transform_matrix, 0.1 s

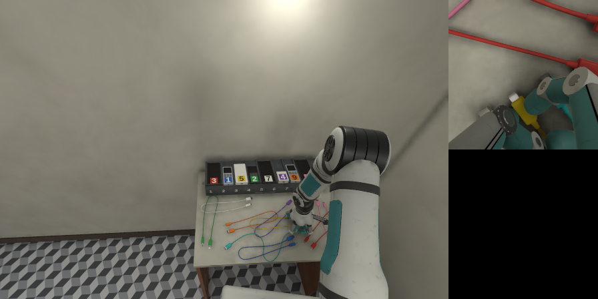R 521 -113 2, 4 -22 -98, -16 96 -22, 39, tips 0 28 100, 13 -3 131, 16 22 108, -16 22 108, -13 -2 131. Base. Camera 25 196 922, 72 8 -69, 11 -99 0
matrix: -0.987 -0.158 0.035 0.521 -0.162 0.963 -0.217 -0.113 0.000 -0.220 -0.976 0.002; gripper: 0.039; thumb: 0.000 0.028 0.100; index: 0.013 -0.003 0.131; middle: 0.016 0.022 0.108; ring: -0.016 0.022 0.108; little: -0.013 -0.002 0.131
base: 0.000 0.000 0.000

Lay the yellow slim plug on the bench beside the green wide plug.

matrix: -0.987 -0.159 0.034 0.520 -0.163 0.963 -0.217 -0.113 0.002 -0.219 -0.976 0.008; index: 0.009 -0.002 0.128; middle: 0.016 0.022 0.109; ring: -0.015 0.022 0.108; little: -0.008 -0.001 0.128
